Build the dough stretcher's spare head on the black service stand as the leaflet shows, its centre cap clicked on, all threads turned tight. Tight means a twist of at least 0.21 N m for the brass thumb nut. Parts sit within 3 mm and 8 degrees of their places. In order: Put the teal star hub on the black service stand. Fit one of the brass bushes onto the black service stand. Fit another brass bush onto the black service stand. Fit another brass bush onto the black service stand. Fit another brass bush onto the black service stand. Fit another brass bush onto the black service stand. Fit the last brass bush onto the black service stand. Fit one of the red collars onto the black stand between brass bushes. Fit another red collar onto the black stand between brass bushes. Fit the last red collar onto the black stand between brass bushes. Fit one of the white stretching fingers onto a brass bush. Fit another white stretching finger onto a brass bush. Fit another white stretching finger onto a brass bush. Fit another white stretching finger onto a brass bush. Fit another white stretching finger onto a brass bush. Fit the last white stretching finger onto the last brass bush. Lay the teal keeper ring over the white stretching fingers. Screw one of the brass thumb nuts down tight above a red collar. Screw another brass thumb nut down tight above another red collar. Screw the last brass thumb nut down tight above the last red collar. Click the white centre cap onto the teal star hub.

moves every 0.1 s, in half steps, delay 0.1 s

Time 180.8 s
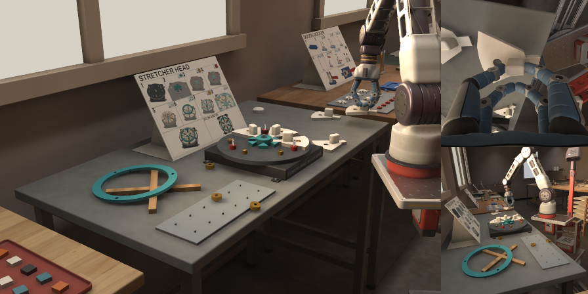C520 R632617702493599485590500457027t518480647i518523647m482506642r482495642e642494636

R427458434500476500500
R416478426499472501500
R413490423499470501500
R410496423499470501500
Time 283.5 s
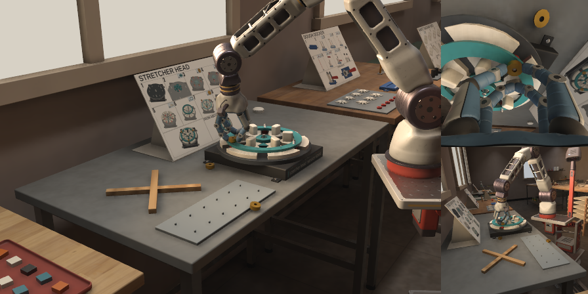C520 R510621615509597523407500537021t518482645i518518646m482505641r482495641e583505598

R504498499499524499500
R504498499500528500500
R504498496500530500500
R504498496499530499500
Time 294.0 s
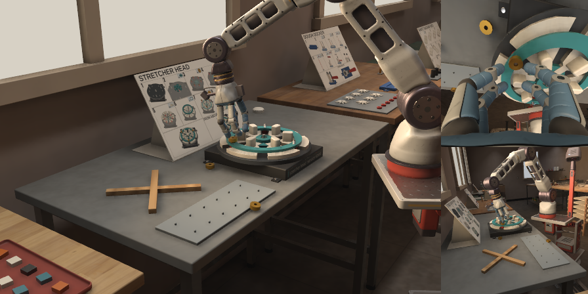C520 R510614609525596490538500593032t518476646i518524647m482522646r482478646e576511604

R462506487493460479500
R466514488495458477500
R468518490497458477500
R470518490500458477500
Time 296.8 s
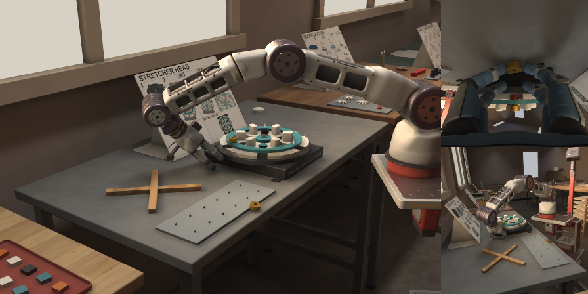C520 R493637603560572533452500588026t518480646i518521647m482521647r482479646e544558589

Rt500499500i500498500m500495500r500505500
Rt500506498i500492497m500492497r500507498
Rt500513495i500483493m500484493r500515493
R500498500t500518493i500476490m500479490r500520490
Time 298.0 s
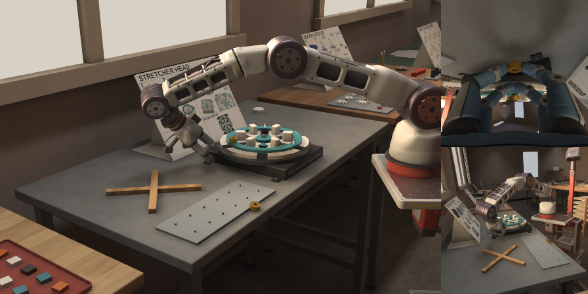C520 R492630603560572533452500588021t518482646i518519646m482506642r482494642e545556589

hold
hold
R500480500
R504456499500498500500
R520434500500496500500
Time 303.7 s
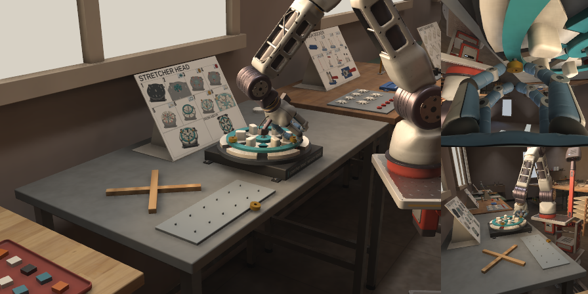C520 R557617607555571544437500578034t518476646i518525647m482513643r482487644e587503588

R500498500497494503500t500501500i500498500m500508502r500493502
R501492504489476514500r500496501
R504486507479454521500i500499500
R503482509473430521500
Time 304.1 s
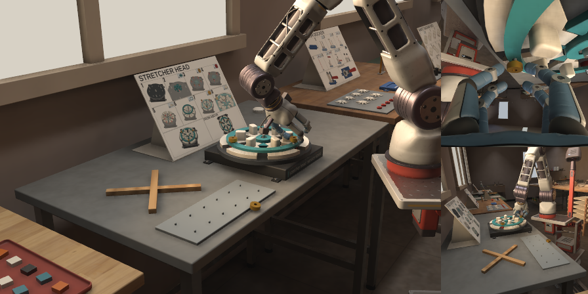C520 R557617608548575545431500573033t518476646i518524647m482522646r482478646e592500588

R500484508470410518500
R499488507467402515500
R496494507466406508500
R493496507470418501500
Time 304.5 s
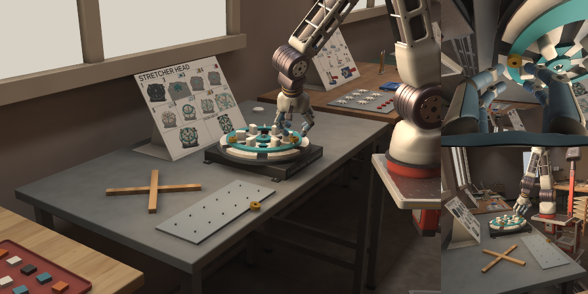C520 R556614609505591541400501509032t518476646i518524647m482523646r482477646e621488592

R491500506476428498500r500499500
R491502503482428496500
R493500499490418496500
R492500494497412500500
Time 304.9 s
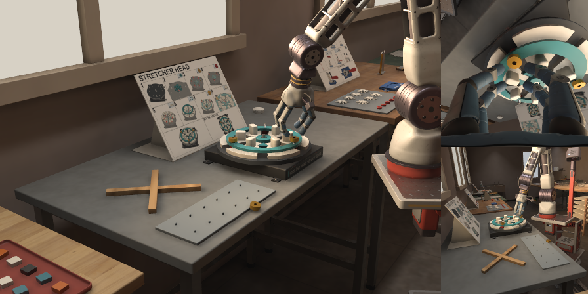C520 R553614610489597522412501453032t518476646i518524647m482523646r482476646e629487595

R494500494500414500500
R494500494501420499500
R496502493500426500500
R497506491500428500500
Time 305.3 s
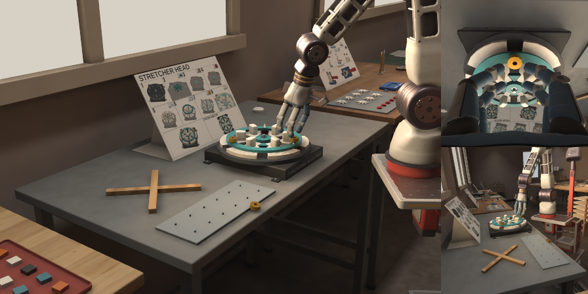C520 R552614608479597511456501410032t518476646i518524647m482523646r482476646e633486596

R499510493500428500500
R499512493500428500500
R500514494501428501500
R501514493501432501500
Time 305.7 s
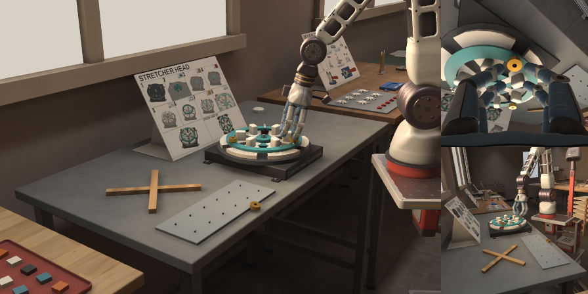C520 R551616606476597498508500400032t518476646i518524647m482523646r482476646e631486597

R501512493501444499500
R501508496501458499500t500501500i500498500r500501500
R500504497500476500500t500504500i500495500m500496500r500504500
Rt500504500i500495500
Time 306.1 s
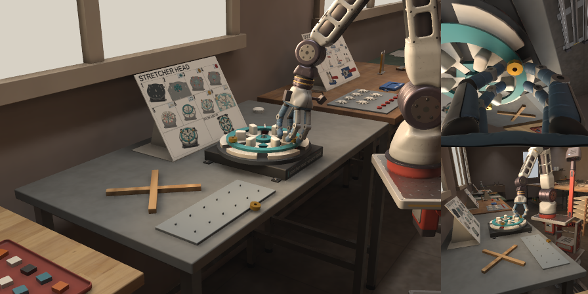C520 R552619604479597490544500410031t518477646i518523647m482523646r482476646e628487598

Rt500504500i500495500r500504500
Rt500504500i500500499m500496500r500504500
Rt500499500i500500499r500504500
Rt500505498i500490497m500494498r500506498
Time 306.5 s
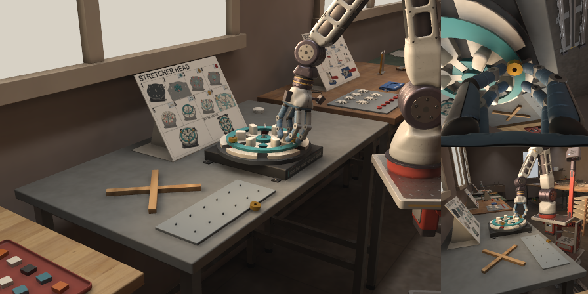C520 R552619604479597489545500411026t518480647i518521647m482519646r482481646e628487598

Rt500515494i500476491m500482492r500519492
Rt500523489i500465483m500472485r500529484
Rt500523489i500465482m500476487r500524487
R499500501500504500500t500524489i500465482
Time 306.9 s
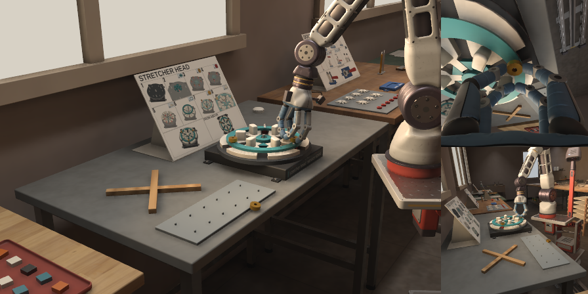C520 R552619604479597489545500411022t518482646i518519646m482506641r482495641e628487598

R500500503500520500500t500525488i500463480m500480489r500519489
R499500504500538500500r500520489
R497500506500552500500
R499500507500562500500t500519492i500470486m500487494r500513494
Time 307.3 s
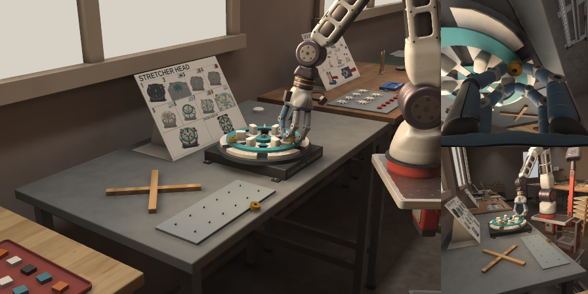C520 R552619605477597494527500404021t518483646i518519646m482505641r482495641e629487598

R499500507500566500500i500469485m500486493r500514492
R499500507500566500500t500522490i500465482m500483490r500517490
R501500507500566500500t500525488i500462480m500480488r500521488
R501500507501566501500
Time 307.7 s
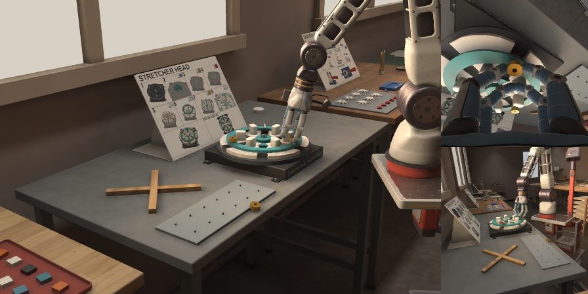C520 R552619607477597504484500401021t519482646i518519646m482505641r482495641e629487597

R501500507500568500500t500524488i500463480r500519488
R503500509499574501500t500523489i500465481m500482489r500518489
R504500507500580500500t500524488i500463480m500480488r500520488
R506500506500586500500
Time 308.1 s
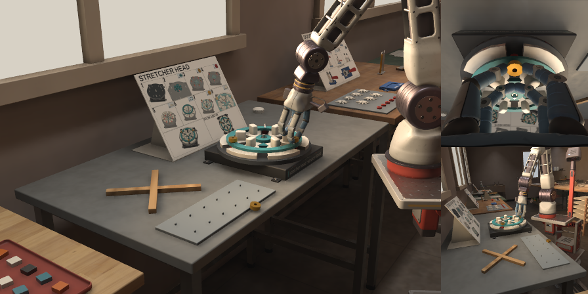C520 R553619609482597517431500427021t519483646i518519646m482505641r482495641e627487595

R508500506500596500500
R510500504500606500500
R511500503500612500500
R510500502500614500500
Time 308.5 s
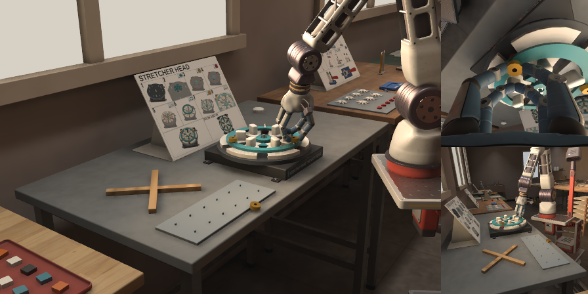C520 R555619610498597525400500493021t519482646i518519646m482505641r482495641e620488595

R510500499499614499500
R510500496497614500500
R510500493500614500500
R509500492500614500500
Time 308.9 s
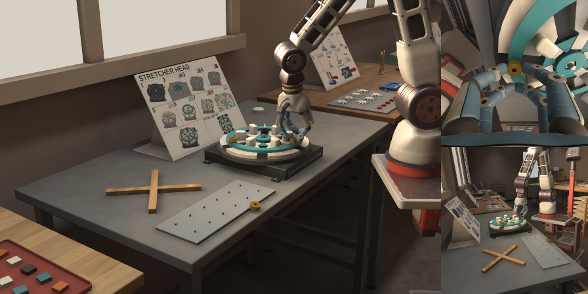C520 R558619609517597517429500571021t519482646i518518646m482505641r482495641e613490596

R506500492499614499500
R504500490497614500500
R502500490500614500500
R499500490500614500500
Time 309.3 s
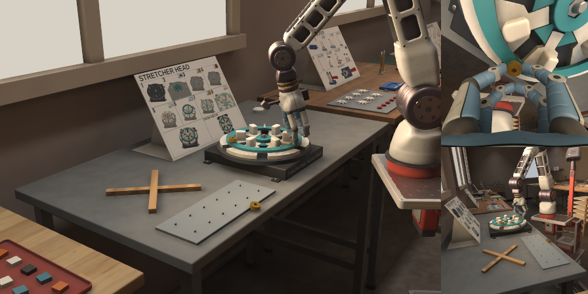C520 R559619606524597499507499600021t519482646i518518646m482505641r482495641e611491599

R496500490497614500500
R493500490497614500500t500526487i501465481
R492500491500614500500t500525488i501466482m500481489r500518489
R492500494500614500500t500518493i501474489m500489495r500510495
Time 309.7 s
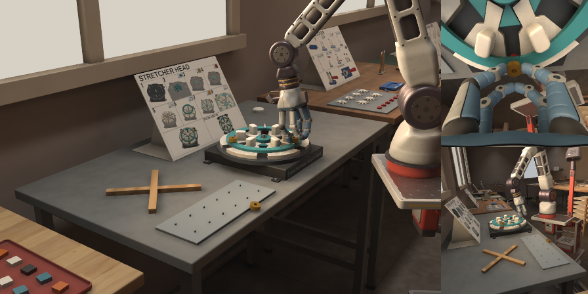C520 R558619603515597481580499560020t519482646i518518646m482505641r482495641e615490601

R489500497499614501500t500517493i501475489m500491495r500509495
R490500498499602501500i501475489m500490495r500510495
R492500500499572501500i501475489r500510495
R494500500500540500500t499516494i501476490m500491496r500509496
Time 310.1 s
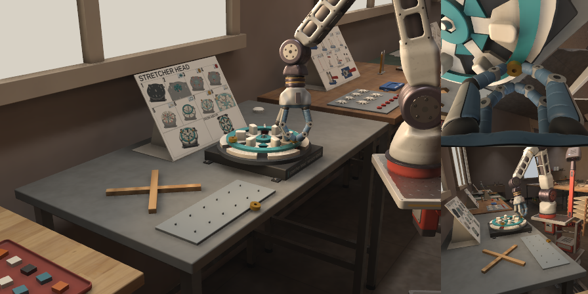C520 R555619602497597477599500486021t519482646i518518646m482506641r482494642e621489601

R497500500500516500500t499514495i501479492m500494498r500506498
Rt500515494i501477490m500493496r500507496
Rt500515494i501478491m500494496r500507496
Rt500514495i501479492m500494497r500506497
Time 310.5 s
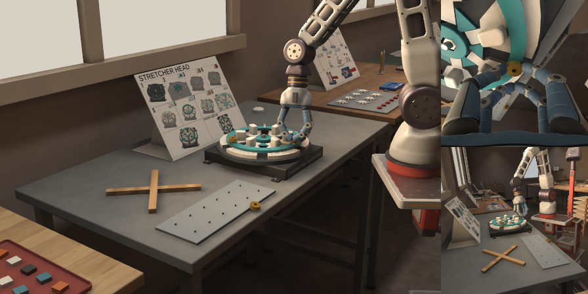C520 R555619603494597477596500474021t518482646i518519646m482506642r482494642e621488601

Rt500508497i501487496m500497499r500503499
Rt500501499i500498499m500499500r500501500
Rt500499500i500501500m500500501r500499500
Rm500501500
R500500500500500500500t500499500r500499500
Rt500499500i500500499r500499500
Rt500496500i500503500m500504500r500496500
Ri500504500
Rt500498500
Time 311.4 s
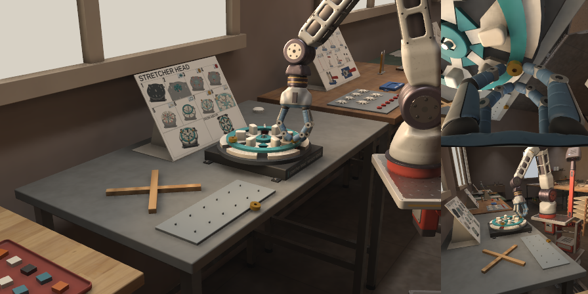C520 R554619602494597477597500474030t518477646i518523646m482509642r482490642e621488601

Ri500501500m500508502r500492502
R501498499500492500500m500510503r500490503
R503492497500476500500i500499500m500510503r500490503
R507486499500450500500m500507502r500493502
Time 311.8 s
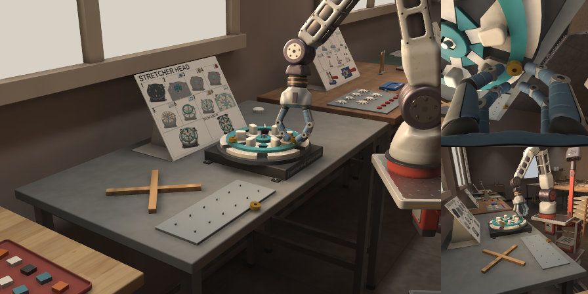C520 R555619602495597477598500479033t518476646i518525647m482518644r482482644e621488601

R510482499501418499500
R510482502501396499500m500502501r500498501
R510486504500390500500
R510492507500388500500
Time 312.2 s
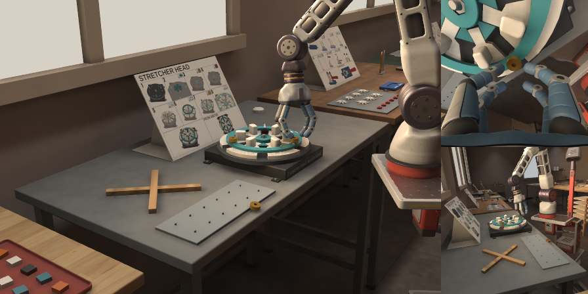C520 R557615603510597479591500542032t518476646i518524647m482523646r482477646e618489601

R510498507501388499500
R507500510501388499500
R504500510500388500500
R501500510500388500500
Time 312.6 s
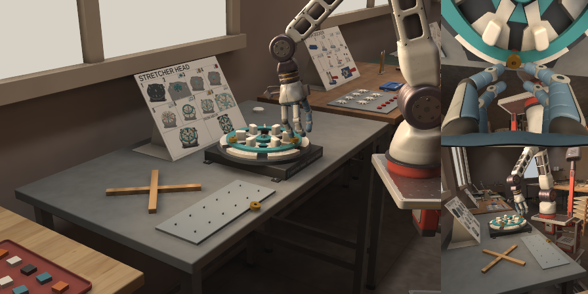C520 R559614605523597494528499596032t518476646i518524647m482524646r482476646e615490599

R500500511501388499500
R497500511501388499500
R494500511500388500500
R493500510500388500500
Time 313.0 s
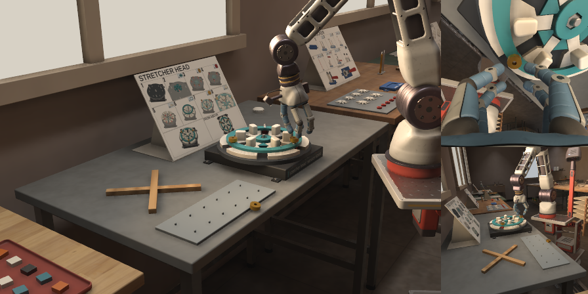C520 R559614608521597514446500584032t518476646i518524647m482524646r482476646e617489596

R491500508500388500500
R490500504500388500500
R489500503500388500500
R489500500501388501500
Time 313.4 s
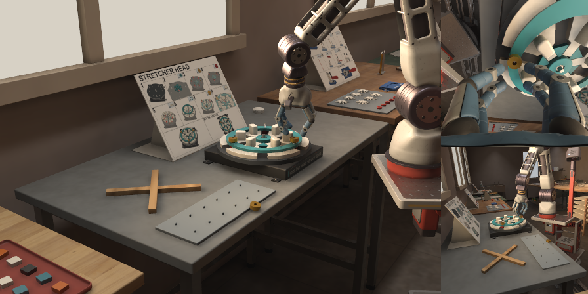C520 R556614610506597524403500525032t518476646i518524647m482524646r482476646e622488595

R489500497501390501500
R490498496500396500500
R492500494500406500500
R494500494500416500500
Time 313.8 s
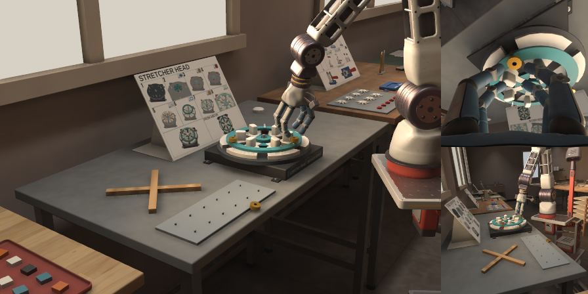C520 R553614609485597519421500438032t518476646i518524647m482524646r482476646e631486595

R494502494500422500500
R497504494501426501500
R496508493501430501500
R499508493501432499500
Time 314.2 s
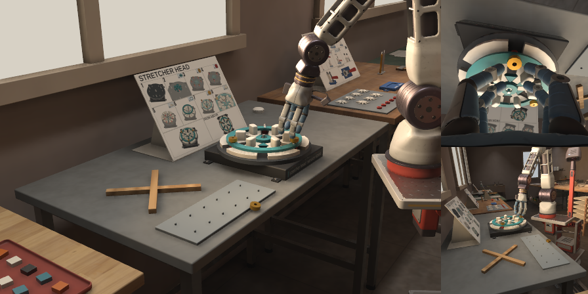C520 R552615607478597509462500407032t518476646i518524647m482524646r482476646e633486596

R499510493501432499500
R501512493500432500500
R501512493500432500500
R500510494500440500500
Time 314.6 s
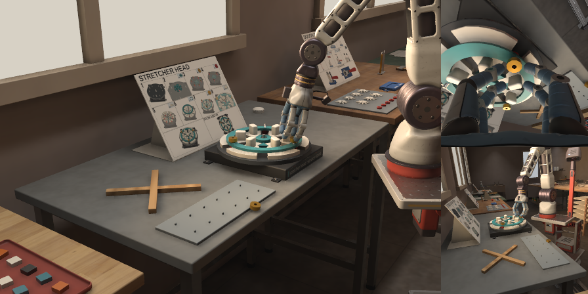C520 R552617605477597496518500402032t518476646i518524647m482524646r482476646e630487597

R500510497500454500500i500499500r500501500
R501506499500474500500t500504500i500496500m500496500r500504500
Ri500495500r500505500
R500500500500498500500t500504500i500495500m500495500r500505500
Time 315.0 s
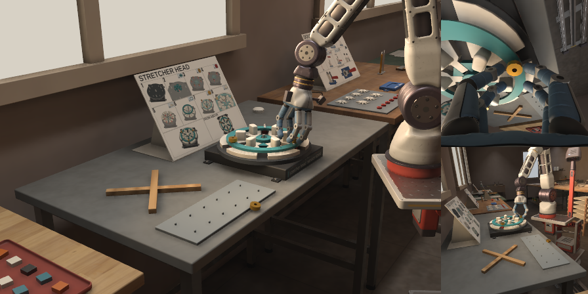C520 R552619604479597489545500411030t518477646i518523647m482523646r482478646e628487598

Rt500504500i500498500m500495500r500505500
R500500500t500503499i500495498m500496499r500504499
Rt500513495i500480492m500483493r500517493
Rt500521490i500468484m500472485r500528485
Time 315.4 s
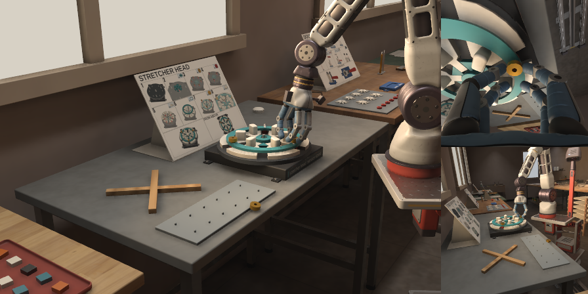C520 R552619604479597489546500411024t518480646i518520647m482516646r482485646e628487598

R500500500500502500500t500523489i500465482m500473485r500527485
R499500501500516500500t500525488i500464481
R499500504500534500500m500480488r500520488
R500498506500550500500i500464480
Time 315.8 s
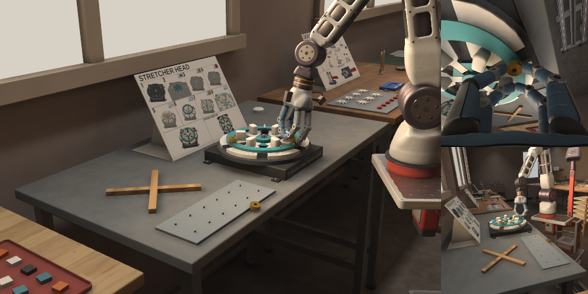C520 R552619604478597490541500409021t518482646i518518646m482505641r482495641e628487598

R500498506500560500500
R500500506500566500500
R501500507500568500500
R501500507500566500500
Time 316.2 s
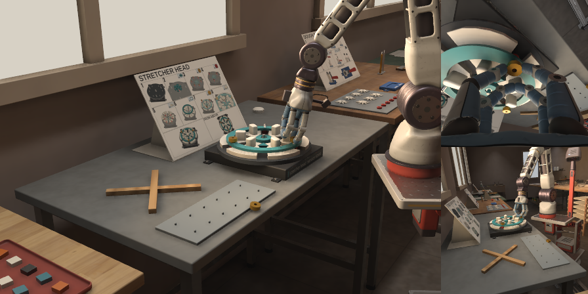C520 R552619606476597502493500400021t518482646i518518646m482505641r482495641e629487597

R501500507500566500500
R504500507500568500500
R504500507500574500500
R506500506499578499500
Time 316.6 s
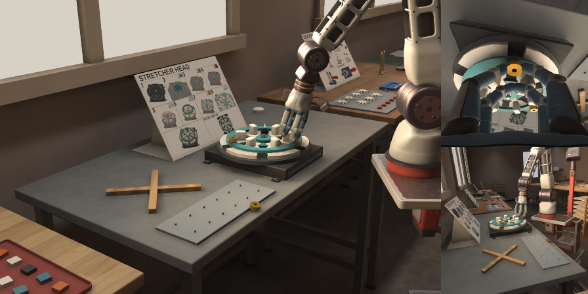C520 R552619608480597514445501416021t518482646i518519646m482505641r482495641e627487596

R507500507499584501500
R508500506500596500500
R510500504500604500500
R511500503500610500500
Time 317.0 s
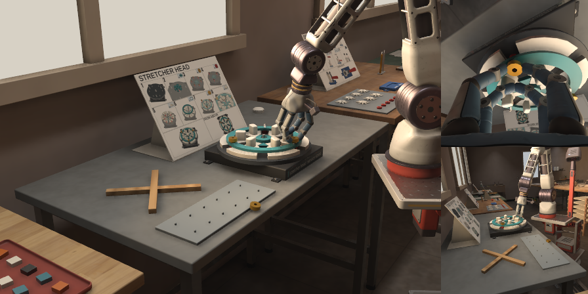C520 R554619609493597524405501469021t518482646i518518646m482505641r482495641e622488595

R513500502499612501500
R513500499497614500500
R511500494499614499500
R510500493500614500500
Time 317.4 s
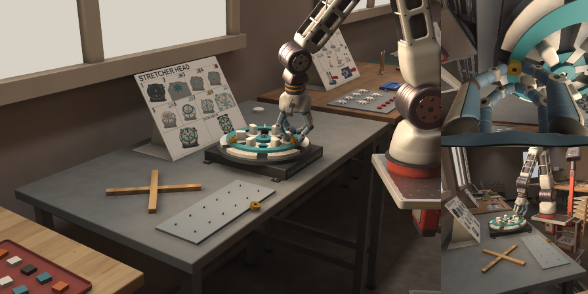C520 R557619609512597521414500551021t518482646i518518646m482505641r482495641e615490595

R509500492500614500500
R507500490497614500500
R504500490497614500500
R503500489500614500500
